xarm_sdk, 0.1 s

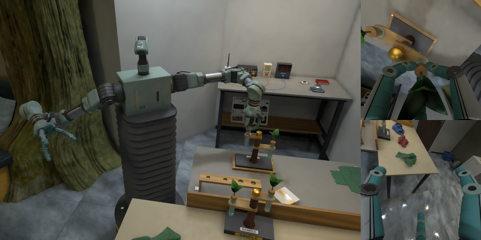R 287 -504 355, 83 33 -45, 34 -94 -6, 142, tips 0 -82 147, 71 41 147, -71 41 147. L 394 500 262, 2 -2 -100, 42 -91 3, 21, tips 0 19 146, 16 -8 146, -17 -10 145. Base. Camera 1378 -423 1058, -78 38 -50, 43 90 2
right.set_servo_cartesian([287.4, -504.2, 354.7, -172.0, -63.2, 13.1])
right.set_gripper_position(850)
right.move_thumb(0.0, -81.8, 146.7)
right.move_index(70.7, 40.8, 146.7)
right.move_middle(-70.7, 40.8, 146.7)
left.set_servo_cartesian([393.9, 500.4, 262.4, 178.3, -0.7, 24.9])
left.set_gripper_position(127)
left.move_thumb(0.0, 18.5, 146.2)
left.move_index(15.8, -8.3, 146.2)
left.move_middle(-16.6, -10.0, 145.2)
base.move(0.0, 0.0, 0.0)

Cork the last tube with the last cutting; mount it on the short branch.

right.set_servo_cartesian([287.5, -504.4, 354.6, -171.9, -63.2, 13.0])
left.set_servo_cartesian([393.9, 500.2, 257.1, 178.2, -0.9, 24.9])
left.set_gripper_position(35)
left.move_thumb(0.0, 4.2, 139.7)
left.move_index(-3.8, 3.4, 134.8)
left.move_middle(1.3, -0.2, 134.5)
